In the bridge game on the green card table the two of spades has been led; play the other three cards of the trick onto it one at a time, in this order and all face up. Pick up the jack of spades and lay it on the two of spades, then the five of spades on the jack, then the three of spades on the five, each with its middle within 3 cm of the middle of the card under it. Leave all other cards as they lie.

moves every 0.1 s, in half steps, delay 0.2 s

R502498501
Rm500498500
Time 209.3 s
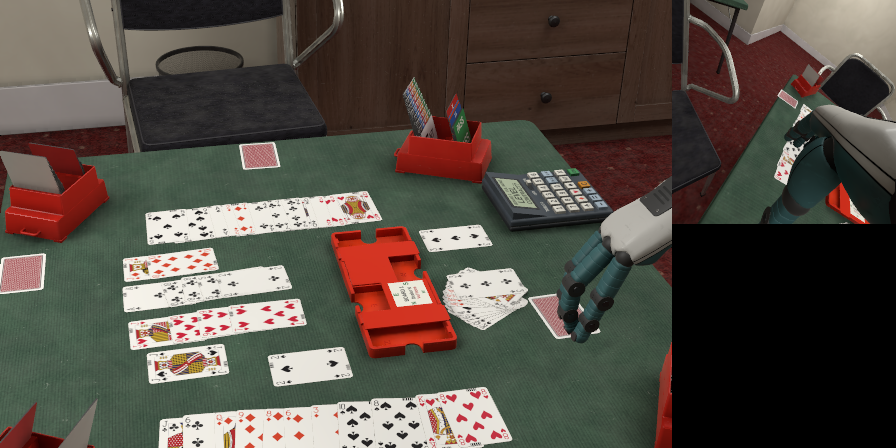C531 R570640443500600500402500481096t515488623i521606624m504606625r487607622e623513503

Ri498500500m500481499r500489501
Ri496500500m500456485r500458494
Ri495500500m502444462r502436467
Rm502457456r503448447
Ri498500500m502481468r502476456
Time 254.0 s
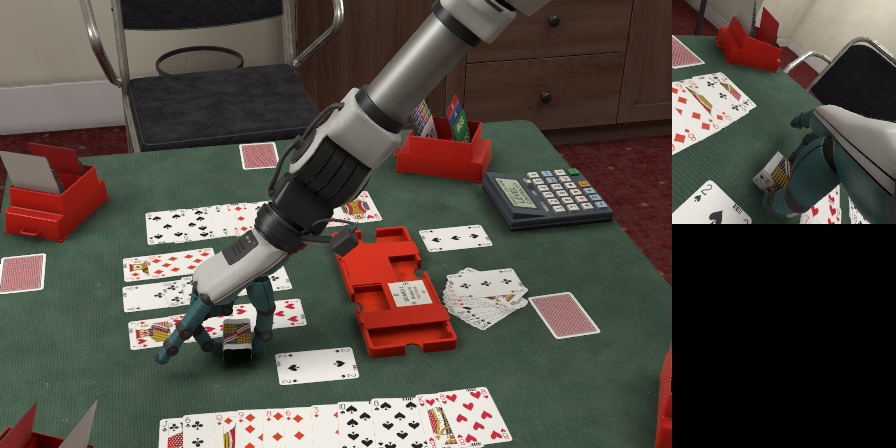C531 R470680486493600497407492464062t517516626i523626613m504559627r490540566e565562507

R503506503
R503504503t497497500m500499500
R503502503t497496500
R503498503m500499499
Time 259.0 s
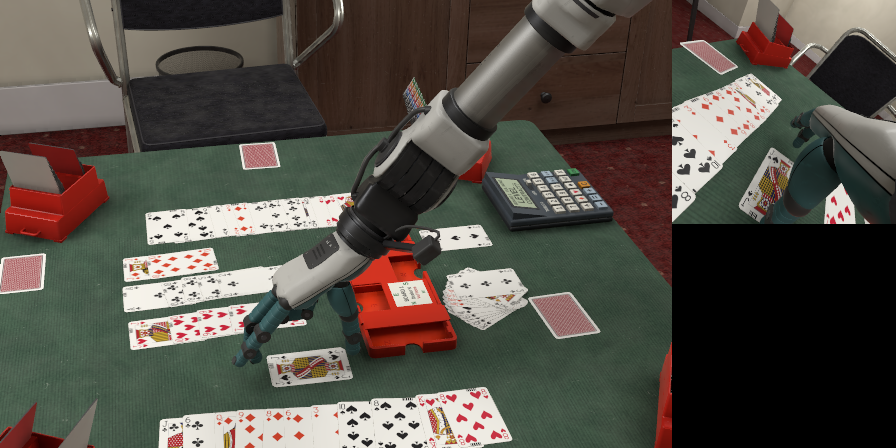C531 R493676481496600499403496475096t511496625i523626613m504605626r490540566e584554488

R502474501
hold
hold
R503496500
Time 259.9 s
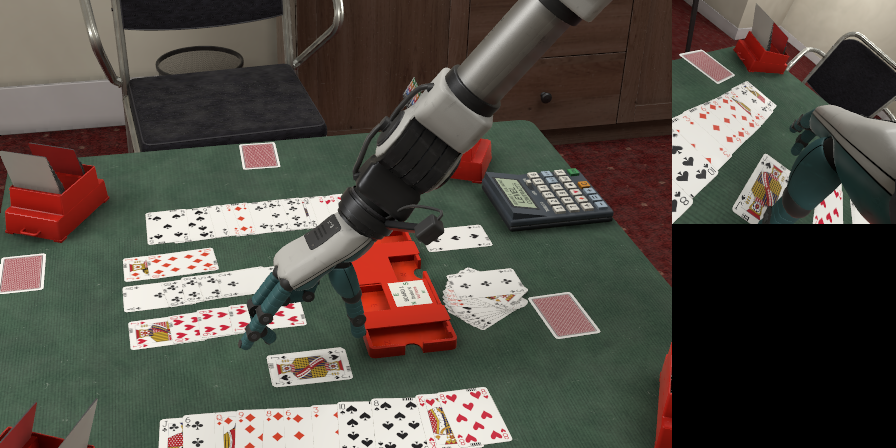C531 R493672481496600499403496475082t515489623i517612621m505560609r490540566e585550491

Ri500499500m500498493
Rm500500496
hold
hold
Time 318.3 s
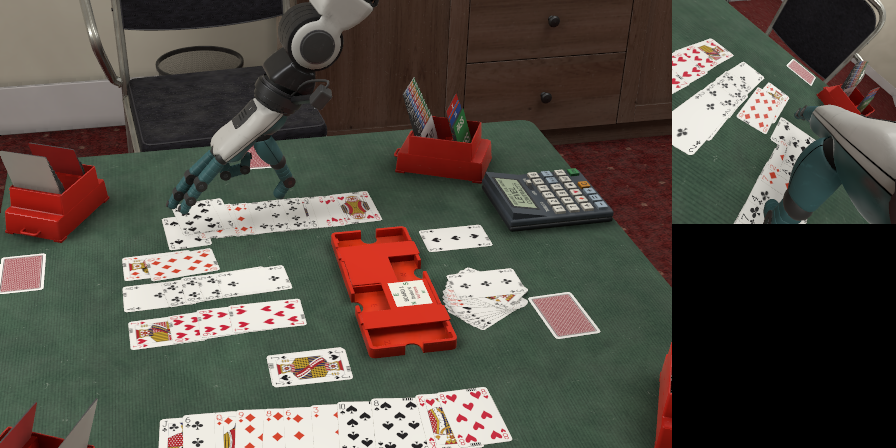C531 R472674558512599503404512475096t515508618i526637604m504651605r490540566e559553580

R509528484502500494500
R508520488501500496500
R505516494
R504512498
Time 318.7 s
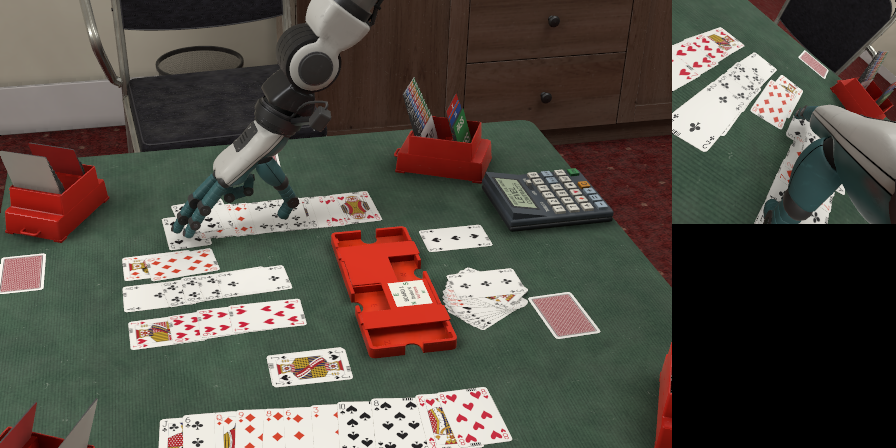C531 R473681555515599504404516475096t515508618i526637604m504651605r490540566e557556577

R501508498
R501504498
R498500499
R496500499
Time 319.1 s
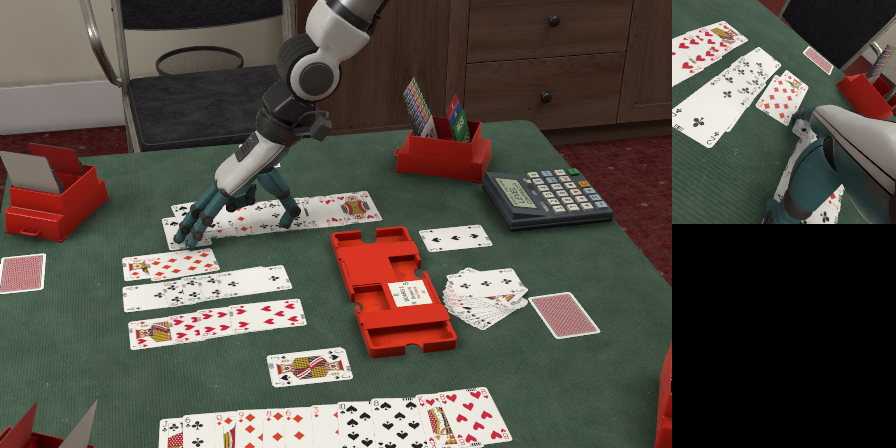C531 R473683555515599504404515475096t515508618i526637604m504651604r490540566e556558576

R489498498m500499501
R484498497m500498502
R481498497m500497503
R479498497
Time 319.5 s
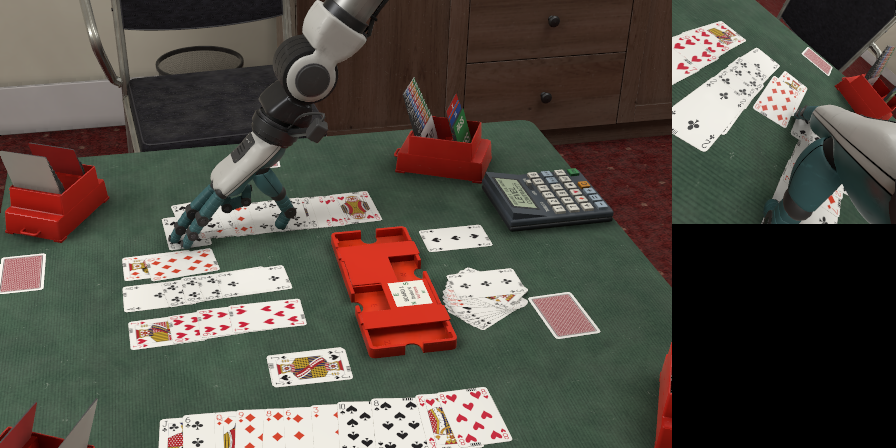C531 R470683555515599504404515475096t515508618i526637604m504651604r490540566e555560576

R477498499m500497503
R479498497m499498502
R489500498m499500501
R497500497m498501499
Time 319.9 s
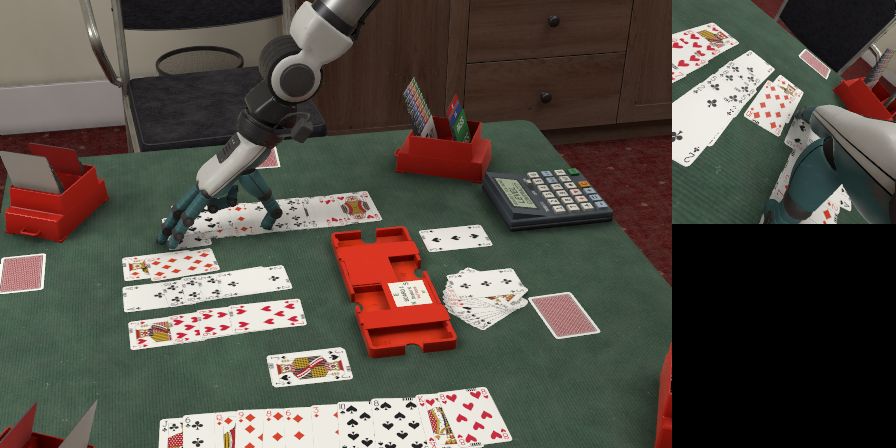C531 R465683555514599504404515475096t515508618i526637604m505649606r490540566e554563577

Rm498502498
Rm498502497
R501496498m498503497
R501490498m499501499
R501480498m501499501
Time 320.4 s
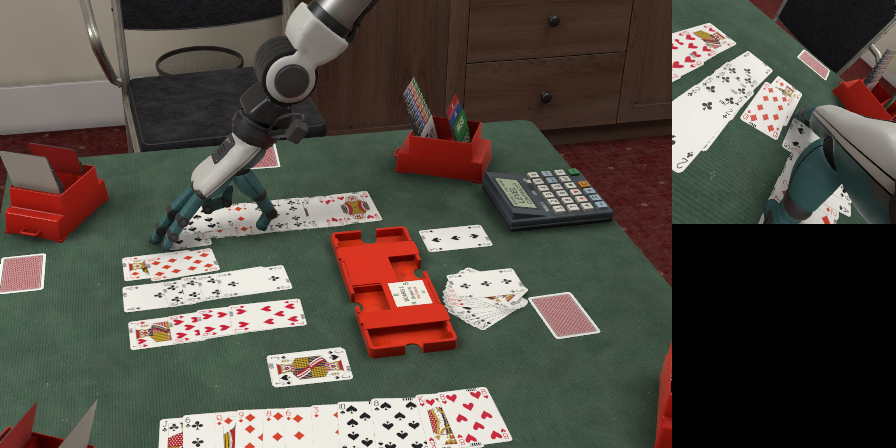C531 R465683555514599504404515475096t515508618i526637604m503652603r490540566e553564577

R503470500500500503500m502498502
R500460500499498504500
R487454494498498509500
R474454488497498513500
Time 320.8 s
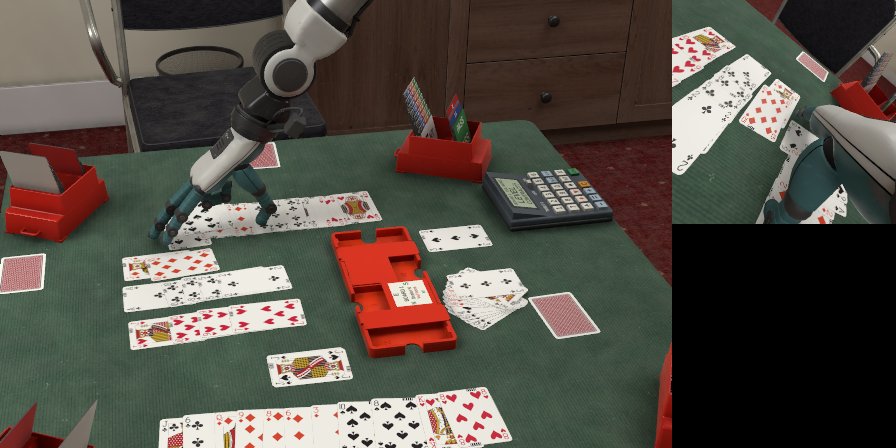C531 R465678555513599504404514475096t515508618i526637604m504651604r490540566e555560577

R458466479495498514500
R449486476497498513500
R450498478498500511500
R463498481498500509500
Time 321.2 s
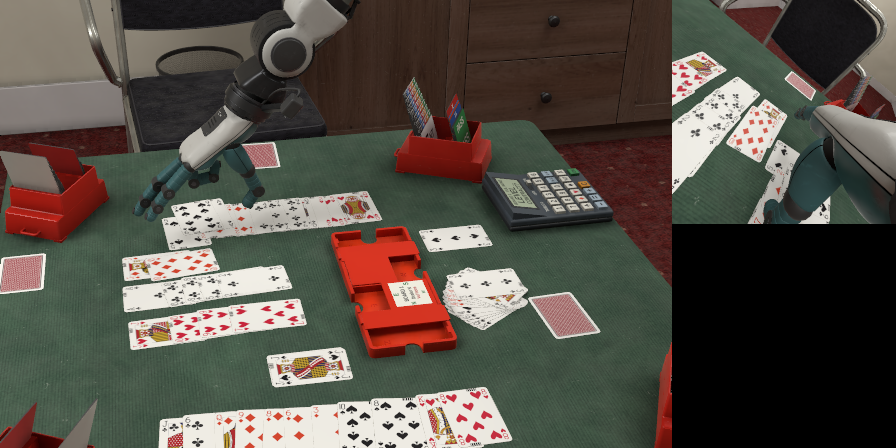C531 R456672551505600501404505473096t515508618i526637604m504651604r490540566e555561577

R481496491498500506500
hold
hold
hold
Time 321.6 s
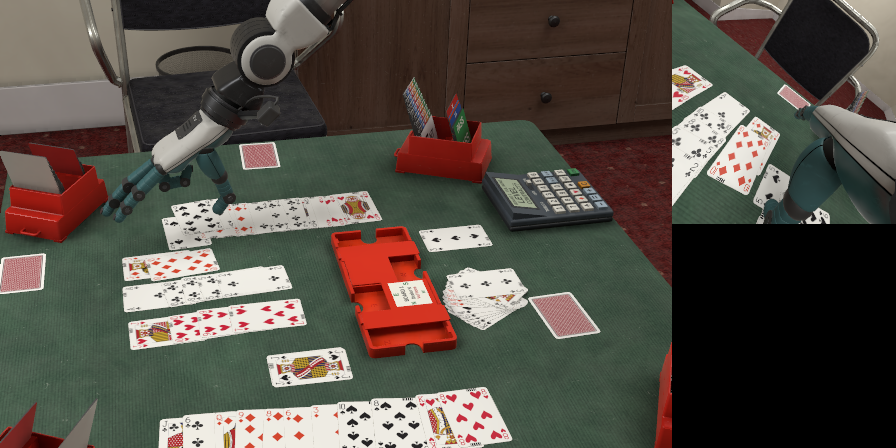C531 R451672549500600500404500473096t515508618i526637604m504651604r490540566e553565576

Rt500497504i494483513m499476517
Rt500484506i490472518m499423517
Rt500481505m501398482
Rm503420453
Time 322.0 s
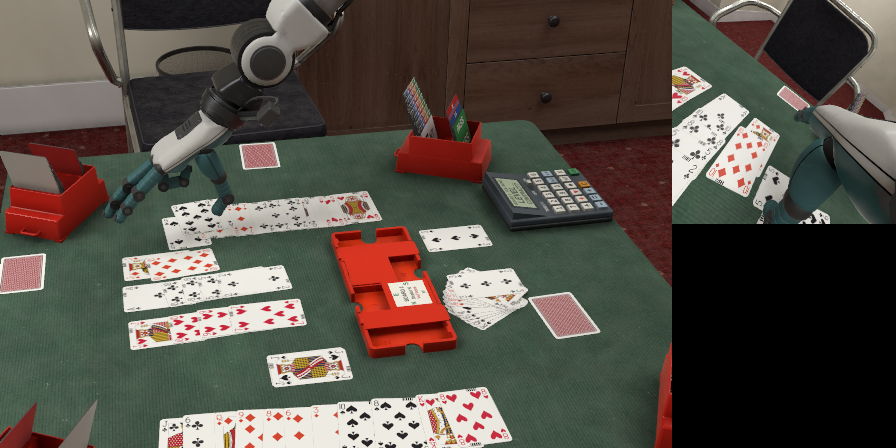C531 R451672549500600500404500473096t515503622i520624615m503623622r490540566e553565576

Ri498492504
hold
Rt500499500m500500494
Rm500500498
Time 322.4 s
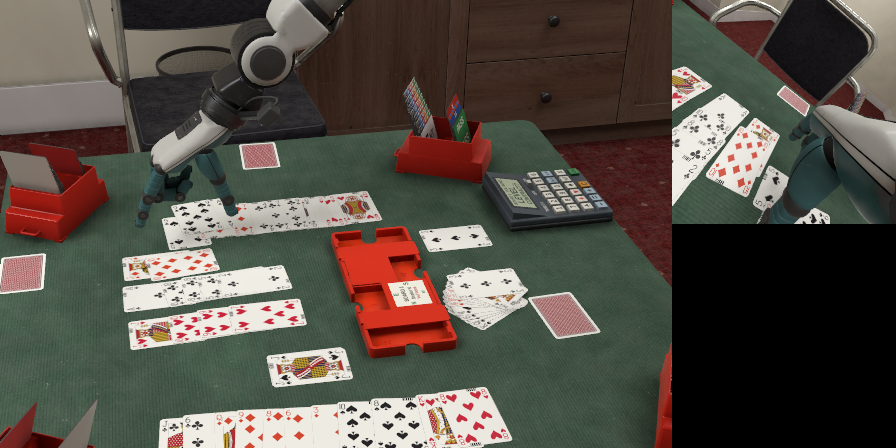C531 R451672549500600500404500473071t515488623i515606623m506543576r490540566e553565576

hold
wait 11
R503498500t500510502i500485502
R501500498t500513501i500482498
R501502498t500514501i500485496
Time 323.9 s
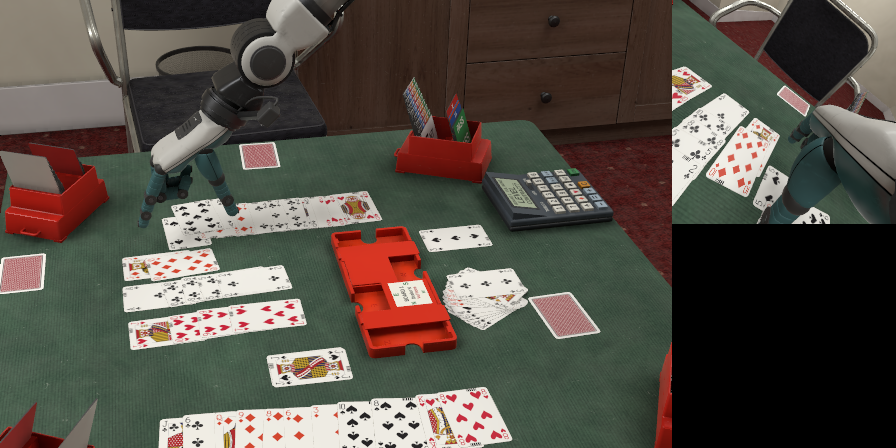C531 R451672549500600500404500473069t515489623i515603624m506544574r490540566e553565576

R503500497i500488486
R503500500i500496492
R501500498t500501497i500496492
R501502498t500505494
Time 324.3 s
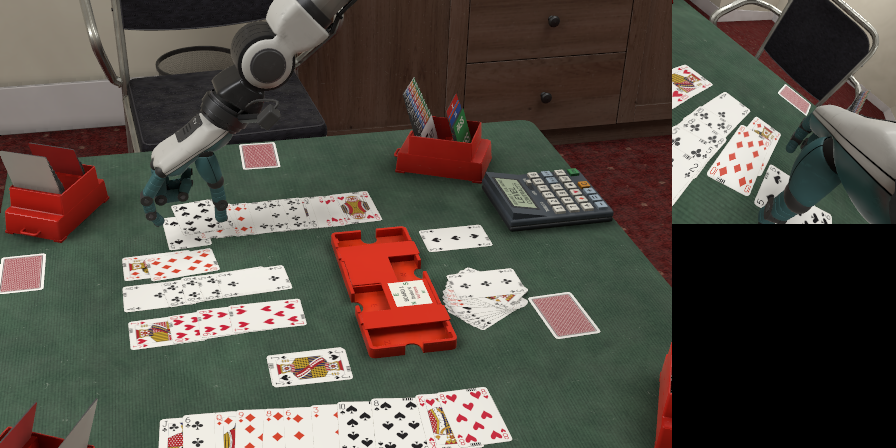C531 R451674549500600500404500473044t515503625i515582614m506544574r490540566e553565576

R501500498t500505492
Rt499504492
Rt499504492
Rt500504495i500499500
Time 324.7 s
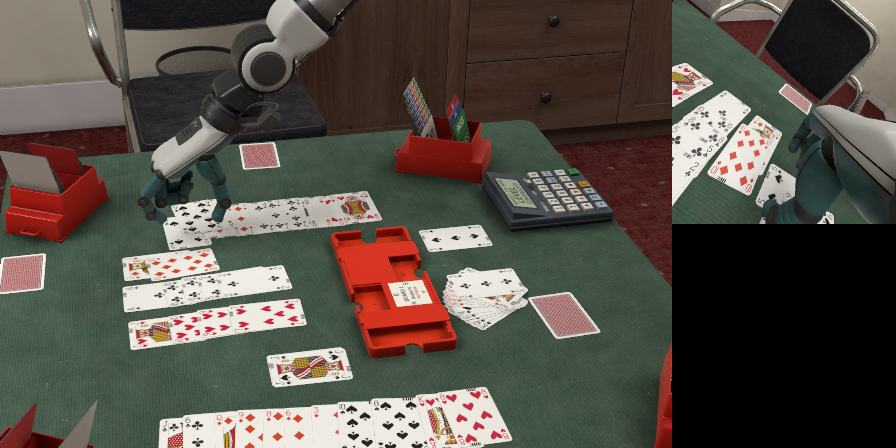C531 R451674549500600500404500473038t515509617i515581611m506544574r490540566e552566576

Rt501505501i501495499m500500499r500500499
Rt501500500i500500499m500500501r500500501
Rt500501500i500498500m500500501r501500500
Rt500506497i500496499m500500498r500500498
Rt500500496i500502500m500500499r500500499
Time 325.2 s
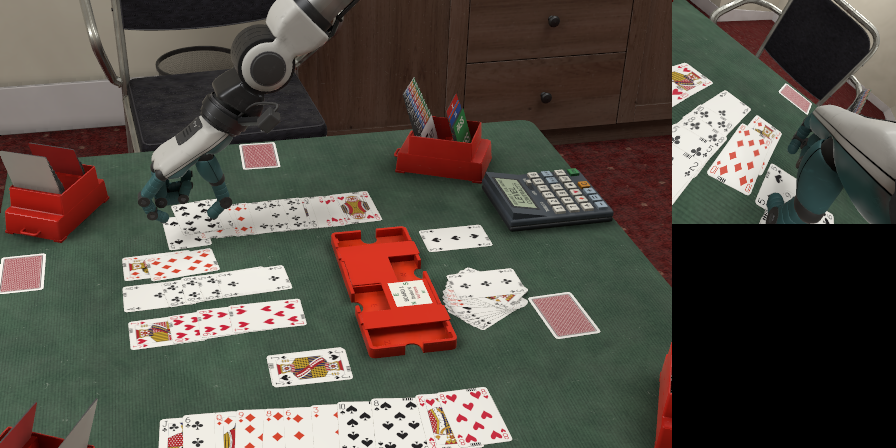C531 R451674549500600500404500473033t515513613i515579611m506543575r490540566e552566576

Ri500503500m500500501r500500501
Rm500500501
Rm500500501r500500501
hold
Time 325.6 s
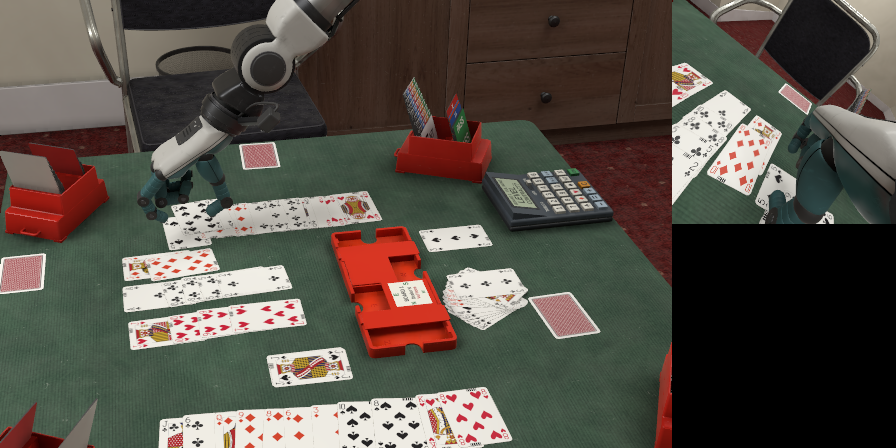C531 R451674549500600500404500473033t515514610i515580611m506543574r490540566e552566576

hold
R503504497t500498503i500502503
R503512497
R503516500
R502514501
R503510500
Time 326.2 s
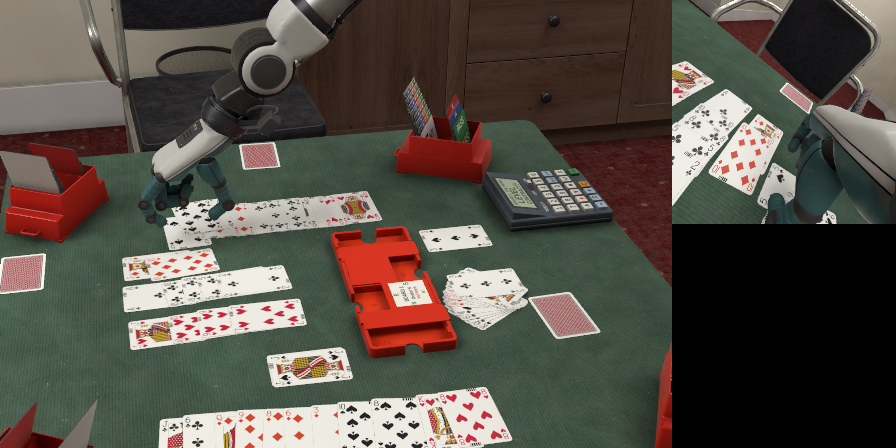C531 R451677549500600500404500473037t515511613i515583614m506543574r490540566e552568575

R503506497
hold
hold
hold
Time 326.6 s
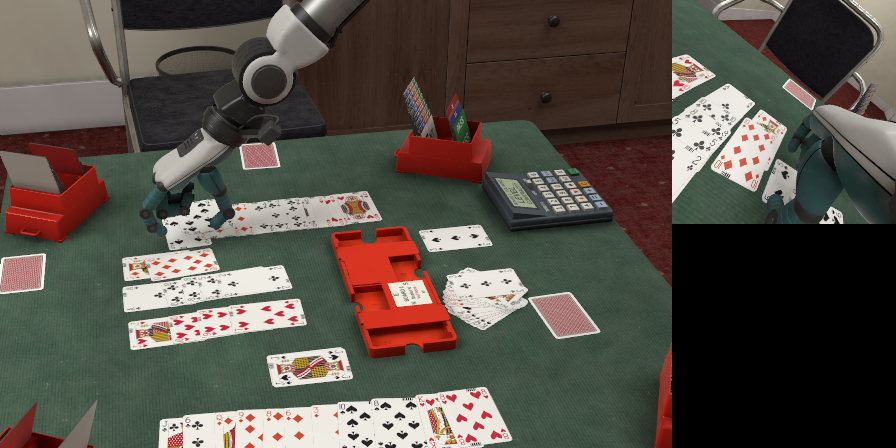C531 R451679549500600500404500473037t516511613i515583614m506543574r490540566e551569575

R500508503500504503500
R499518507500510503500
R502520504500508503500
R502512501
R501508498
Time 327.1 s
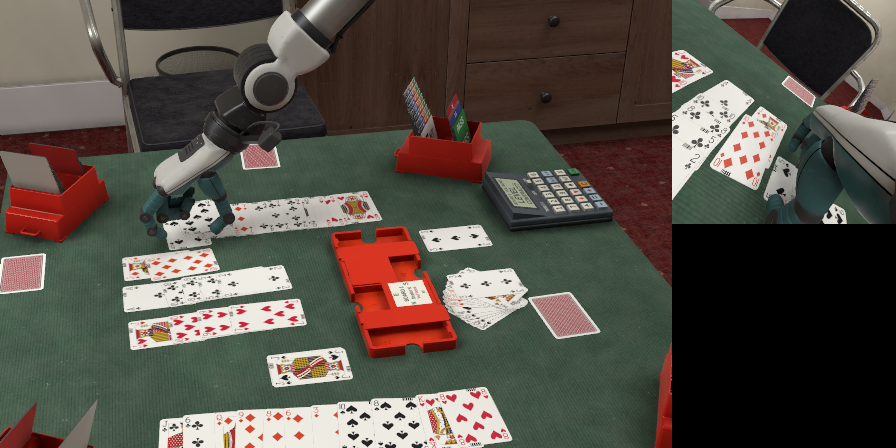C531 R451682550499600500403499477037t516511613i515583614m506543574r490540566e551570573

R501506498
hold
R503500500
hold
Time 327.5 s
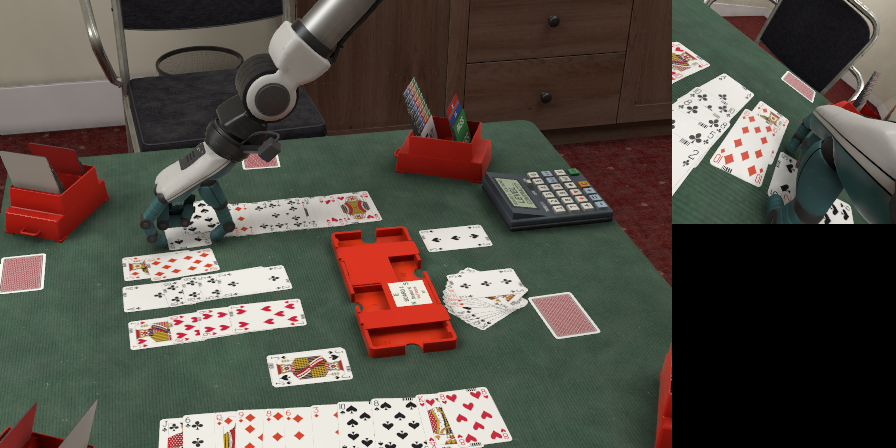C531 R451684550499600500403499477037t515511612i515583614m506543574r490540566e550571572

hold
R503502500t500502499i500499500
R503504500t500505499i500495499m500500499r500500499
R503506500t500509499i501491499m500500497r500500497
R503506500t500512499i501488498
Rt501510499i501491498m500500497r500500497
Rt500506499i500496499m500500497r500500497
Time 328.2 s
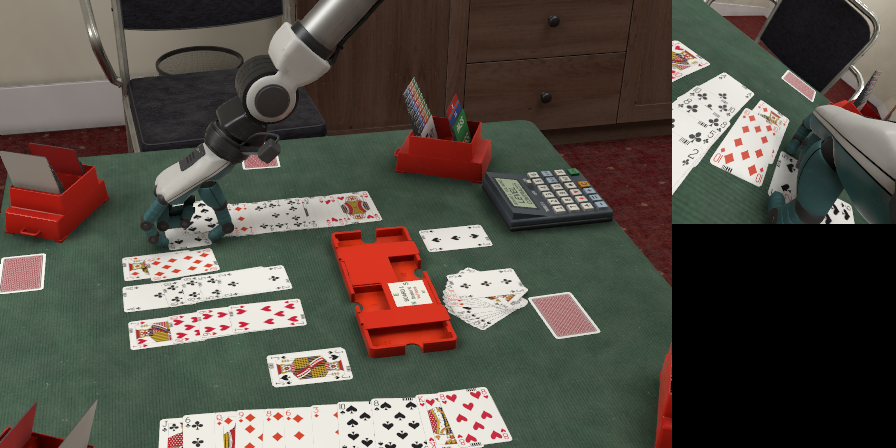C531 R450684550498600500403498477030t515515611i516578613m506543572r490540564e550572572

Rm500500497r500500497
Rt501507494i501495494m500500497r500500497
Rt502506495i501496495
Rt501503496i501498496m501500500r500500501
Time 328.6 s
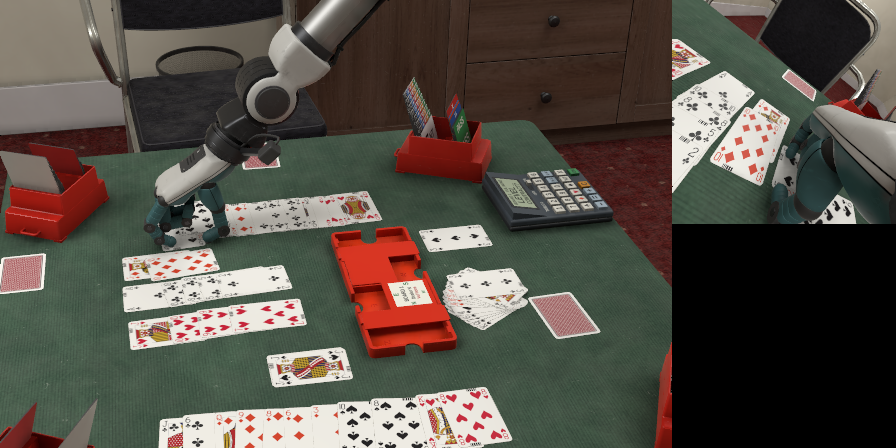C531 R451685550498600500403499477020t515522609i516571610m506544569r490540560e550572572

R501498498t500495500i499505500m500500504r500500504
Rt500492501i499508501m500500506r500500506
Rt500493501
Rm500500503
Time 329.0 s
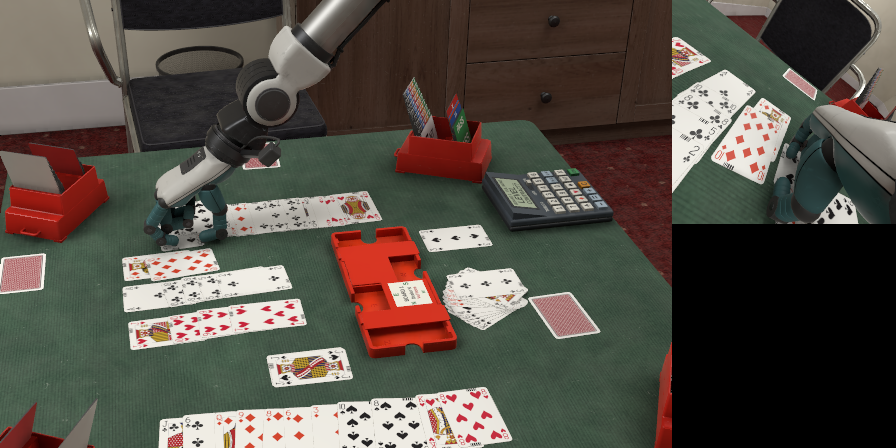C531 R451686550499600500403499477018t516524606i517570606m507543570r490540562e550573572

hold
hold
R501498498
R500500497
R495500496
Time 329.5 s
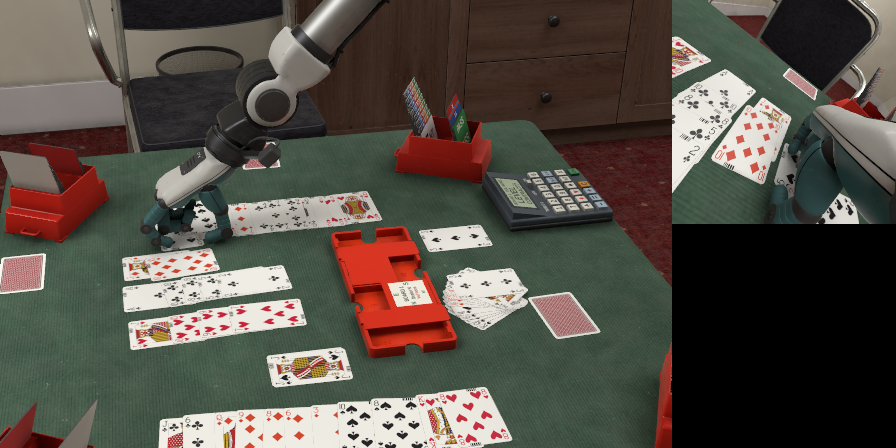C531 R451686550499600500403499477026t517519606i516575607m506543574r490540566e550573572

R490498496i500500501
R486498495
R486500495
R484500494
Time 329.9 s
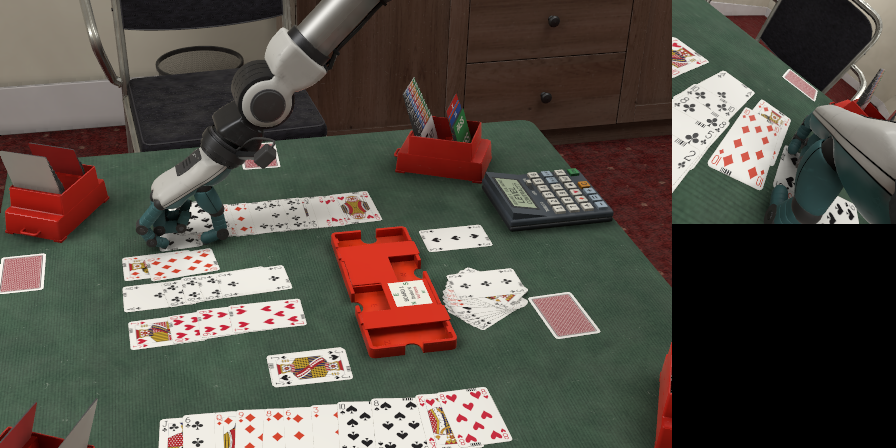C531 R448686549499600500403499477026t516518606i516575607m506543574r490540566e549575572

R486500495t499500500
R484500494i499501501
R487500494
R491500495i499502501
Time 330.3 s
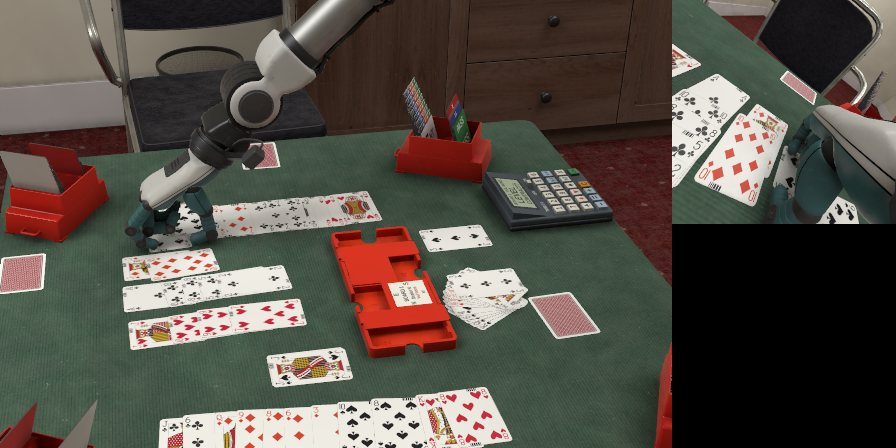C531 R444686548499600500403499477026t516518606i516574607m506543574r490540566e548578572

hold
hold
hold
Rt501500500
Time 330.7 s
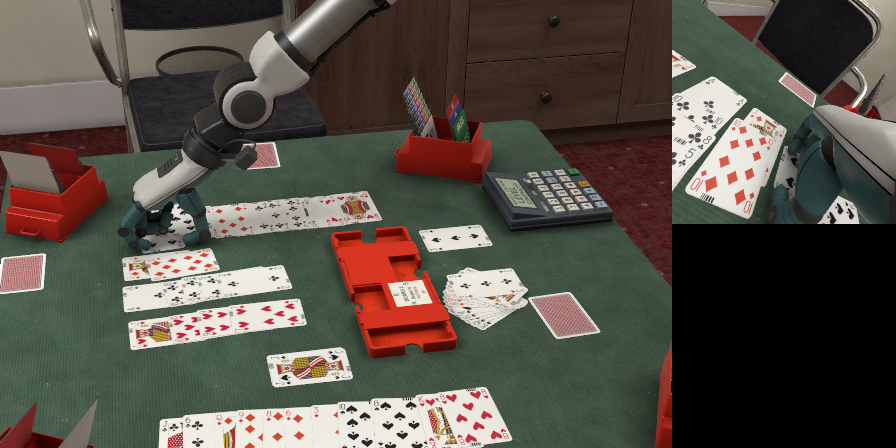C531 R443686548498600500403498477026t516518606i516575607m506543574r490540566e548580571

R504494498
R503484497
R501474498i499502500
R501464498501500498500i500500499
R503456503501498496500i500499499e505482512
R503446505502498494500e507478519
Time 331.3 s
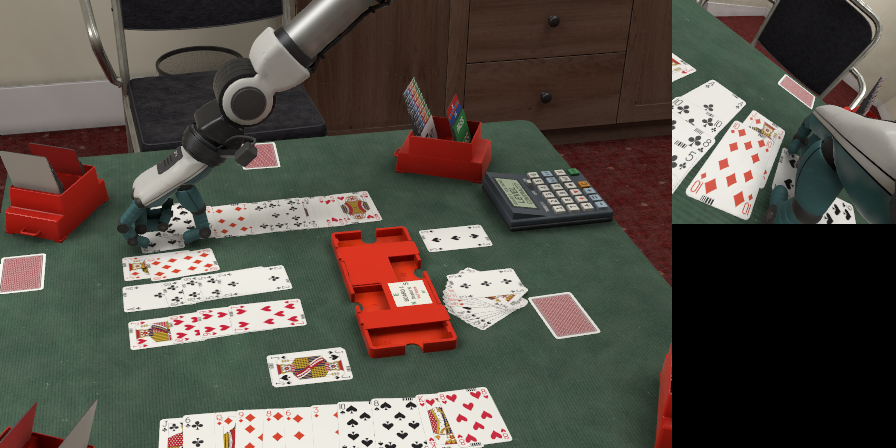C531 R443683548499600500403499477027t516518606i516577608m506543574r490540566e549577571

R507446525501498493500e510478531
R514456547501498493500
R520478563501498493500
R519488560502496494500
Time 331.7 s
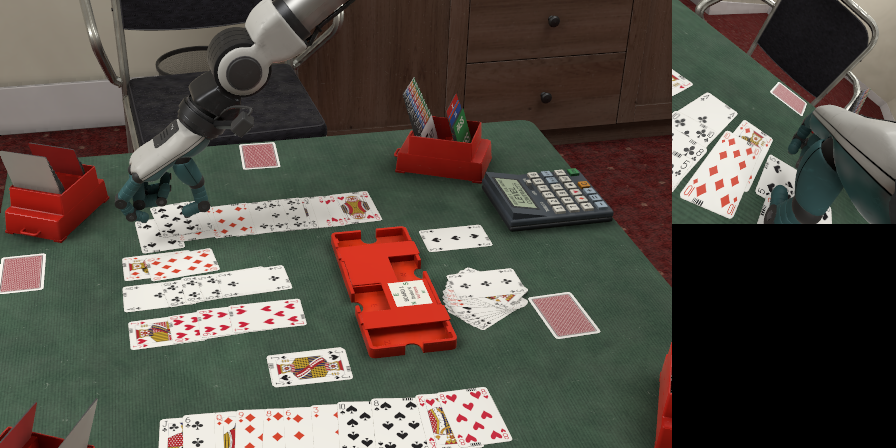C531 R445673553504600501403504476026t517518606i516576607m506543574r490540566e551572577

R514494544501496496500
R512496535501498496500
R508496521
hold
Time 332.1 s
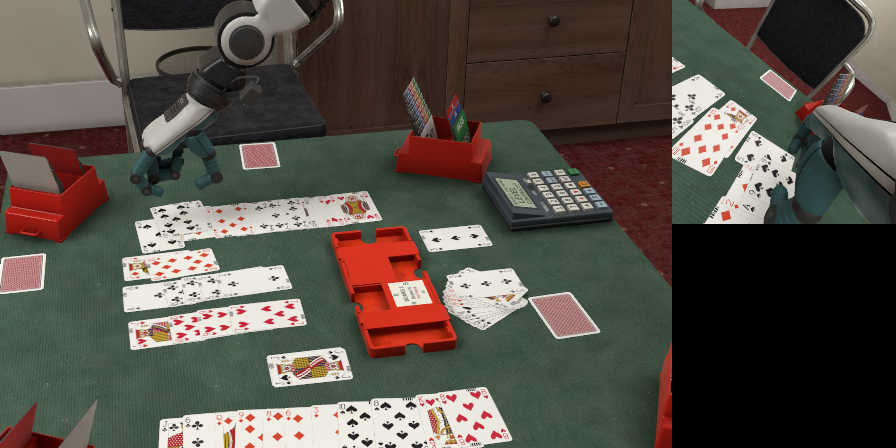C531 R448671564507600502404507474026t517518606i516576607m506543574r490540566e553571585

hold
hold
Rt500500501i500501502m500500501
Rt501496508i500507510m499501511r500499505
R503496500t502486516i501518517m498509532r499502527
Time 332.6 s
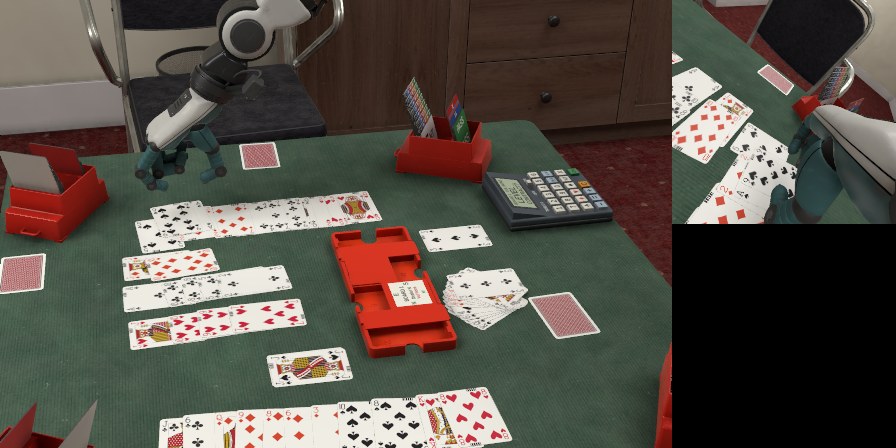C531 R448671565507600502404508474026t517518606i516576607m506543574r490540566e553571586

Rt499476516i502522515m498538547r497529551
Rt499475509i504518507m498560539r497557550
R501496498t498484502i504508501m499554519r498558529
Rt499492498i503506498m500527502r500536507
